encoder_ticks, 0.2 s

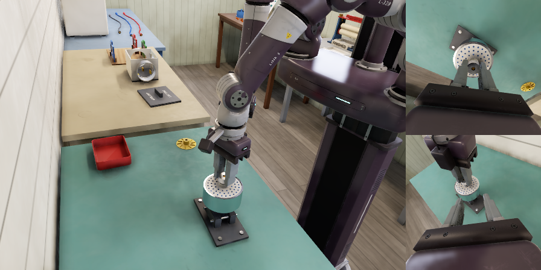R joints -2 4 77 99 143 55 -1, 413 -66 196, 64 52 -57, 63 -77 1, 46. L joints -20 50 17 81 0 33 -151, 488 29 149, 0 0 -100, 16 -99 0, 27. Torso joints 824. Base. Camera 863 479 620, -48 -71 -52, -85 53 6
2021,2097,2923,3171,3681,2675,2041,46,1816,2612,2240,2968,2049,2422,335,27,824,0,0,2048

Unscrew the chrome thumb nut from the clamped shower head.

2021,2097,2923,3171,3681,2675,2041,46,1816,2612,2242,2965,2051,2424,533,1,824,0,0,2048
